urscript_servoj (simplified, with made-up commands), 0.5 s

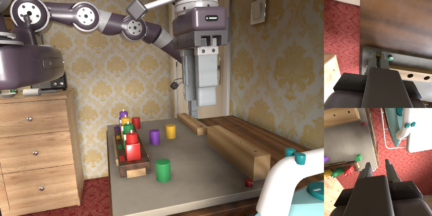R joints 21 14 37 95 0 32 -21, 406 -322 229, 2 -1 -100, 0 -100 1, 42. L joints 6 91 -2 35 0 55 -6, 622 244 43, 1 0 -100, -1 -100 0, 14. Torso joints 808. Base. Camera 262 -658 291, 23 95 -22, 97 -25 -4
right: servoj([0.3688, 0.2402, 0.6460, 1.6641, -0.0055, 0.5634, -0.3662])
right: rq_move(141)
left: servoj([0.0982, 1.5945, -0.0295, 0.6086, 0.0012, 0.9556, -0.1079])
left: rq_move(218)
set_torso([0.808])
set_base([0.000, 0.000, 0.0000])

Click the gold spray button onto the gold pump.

left: servoj([0.0375, 1.0976, 0.2039, 1.1328, 0.0005, 0.6968, -0.0469])
left: rq_move(255)
set_base([0.000, 0.000, -0.0003])
